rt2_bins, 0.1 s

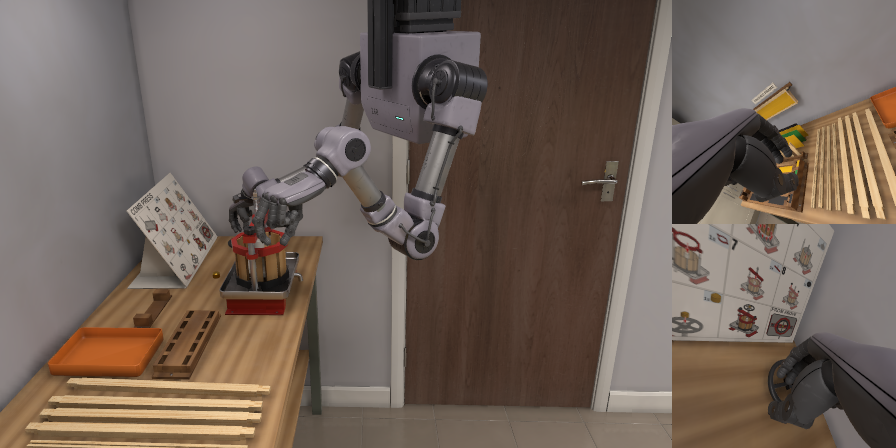R 330 -589 90, -2 4 -100, 30 -95 -5, 33, tips 15 23 125, 23 71 125, 5 71 126, -11 40 66, -27 38 60. L 508 288 410, 29 6 -95, -96 0 -29, 22, tips 15 -28 124, 22 -66 126, 5 -65 125, -11 -40 66, -27 -37 60. Base. Camera 834 1235 815, -40 -84 -36, -90 44 -3

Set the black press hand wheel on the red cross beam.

0 120 121 118 126 127 124 168 128 128 128 128 128 128 128 128 128 128 128 128 128 128 128 128 128 128 128 128 128 196 128 128 128 128 128 128 128 128 128 128 128 128 128 128 128 128 128 128
